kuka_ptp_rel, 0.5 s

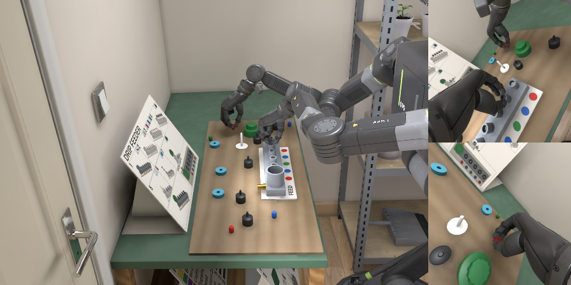R joints 36 29 13 74 36 -82 -31, 560 -454 57, 0 0 -100, 97 23 0, 5, tips 16 34 124, 24 53 125, 6 56 125, -10 42 56, -22 42 51. L joints 74 -17 -88 72 40 -71 61, 425 -262 87, 0 0 -100, -85 53 0, 12, tips 14 -33 125, 24 -59 125, 6 -61 126, -10 -43 56, -22 -42 51. Torso joints 298. Base. Camera 565 1095 843, 4 -87 -49, -100 -1 -7

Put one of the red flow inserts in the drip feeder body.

R: PTP_REL {A1 -11.47, A2 -3.05, A3 1.09, A4 26.59, A5 1.68, A6 -11.41, A7 9.14}
R: GRIP(0.0)
L: PTP_REL {A1 5.74, A2 7.35, A3 1.10, A4 8.16, A5 5.16, A6 -2.73, A7 1.72}
L: GRIP(37.2)
L: SET_thumb({thumb_x -0.1, thumb_y 11.6, thumb_z 0.0})
L: SET_index({index_x 0.0, index_y -13.5, index_z -0.2})
L: SET_middle({middle_x -0.4, middle_y -10.4, middle_z 0.0})
L: SET_ring({ring_x 0.2, ring_y 2.6, ring_z 7.5})
L: SET_little({little_x -0.5, little_y 1.7, little_z 6.4})
SET_torso({t1 0.8})
